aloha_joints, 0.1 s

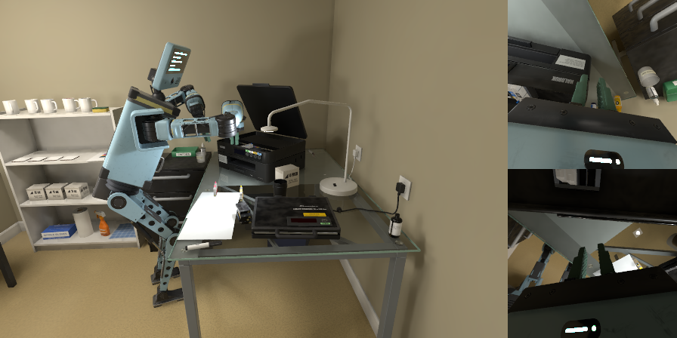R joints 118 28 -81 99 92 -99 32, 501 -103 223, 0 0 -100, 63 -77 0, 21. L joints 141 31 -107 134 86 -84 123, 393 128 203, 28 12 -95, -37 93 1, 19. Torso joints 393. Base. Camera 19 -1606 621, 35 87 -34, 92 -38 -3
[2.455, 0.546, -1.862, 2.332, 1.501, -1.458, 2.144, 0.17, 2.067, 0.483, -1.413, 1.721, 1.605, -1.728, 0.556, 0.19, 0.393, 0.000, 0.000, 0.000]

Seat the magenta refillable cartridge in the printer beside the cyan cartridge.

[2.455, 0.546, -1.862, 2.332, 1.502, -1.459, 2.144, 0.17, 2.025, 0.649, -1.399, 1.953, 1.605, -1.720, 0.505, 0.24, 0.393, 0.000, 0.000, 0.000]
